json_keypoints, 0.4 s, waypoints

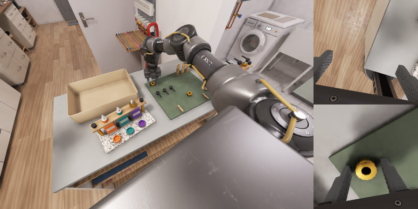R 654 -374 26, 0 0 -100, -35 -94 0, 51. L 523 357 268, 0 0 -100, 0 -100 0, 110. Base. Head -34 53. Camera 112 -42 604, 50 -34 -80, -56 -83 0
{"right": {"points": [654.6, -374.1, 146.4, 666.8, -340.3, 26.5, 641.8, -406.8, 26.3]}, "left": {"points": [522.7, 356.9, 388.1, 522.7, 291.9, 268.1, 522.7, 421.9, 268.1]}, "base": [0.0, 0.0, 0.000], "head": [-0.596, 0.922]}

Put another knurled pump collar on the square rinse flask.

{"right": {"points": [654.9, -374.2, 146.2, 662.7, -352.1, 26.2, 646.5, -395.2, 26.1]}, "left": {"points": [522.8, 356.8, 388.0, 522.8, 291.9, 268.0, 522.8, 421.9, 268.0]}}
